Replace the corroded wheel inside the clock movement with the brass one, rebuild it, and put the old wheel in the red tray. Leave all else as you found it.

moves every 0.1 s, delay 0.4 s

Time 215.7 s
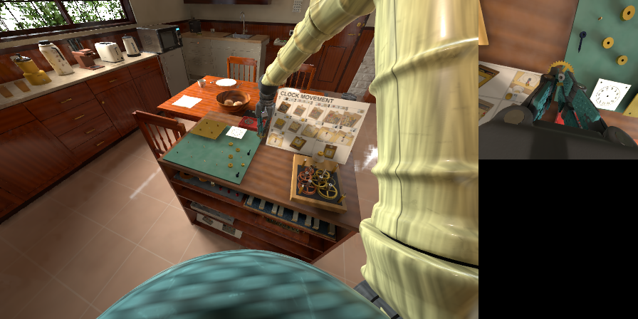C546 R526619422500600501411499546012e552484334

R539486464499516499500e513479469
R539487464499516499500
R539490464499516499500
R540492463499516499500
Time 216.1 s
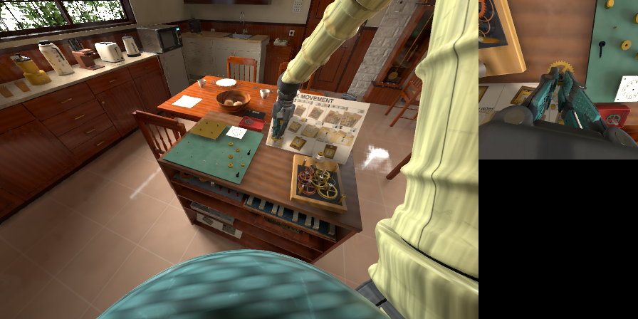C546 R543612406499600501424499565012e558472320

R540492463499515500500
R539492463499515500500
R540492463499516499500
R539493464499516499500e508489474
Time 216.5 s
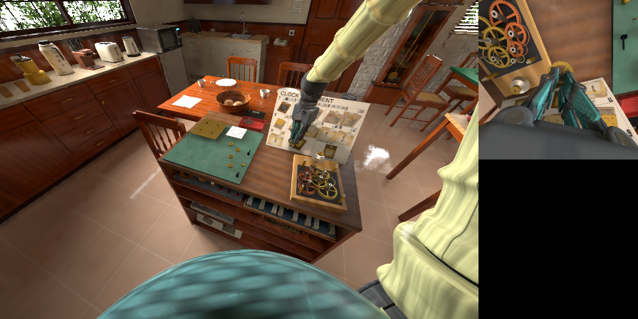C546 R560607391500600500442499582012e564464307

R537495466500515499500e509491476
R536498468500514499500
R530504473499512499500
R522510479499510499500
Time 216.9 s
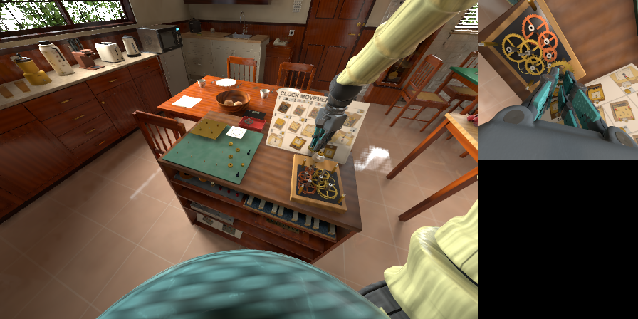C546 R577604375499600500463500593012e568458294

R515520487499509499500
R509529492499509499500
R504531497500508500500
R501525500500505500500
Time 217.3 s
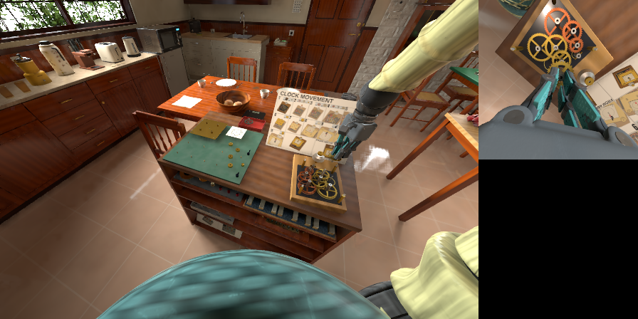C546 R593604361499600500483499599012e572455286

R500514499
hold
R499499499501500500500
hold
